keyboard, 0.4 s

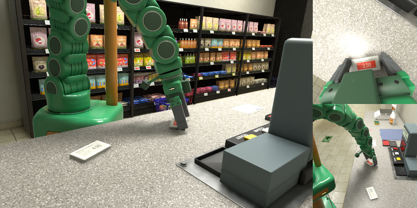R 92 245 685, 33 94 -6, -17 0 -99, 94. Camera 266, 1 28 96, 100 -4 0

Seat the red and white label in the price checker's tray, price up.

> x14
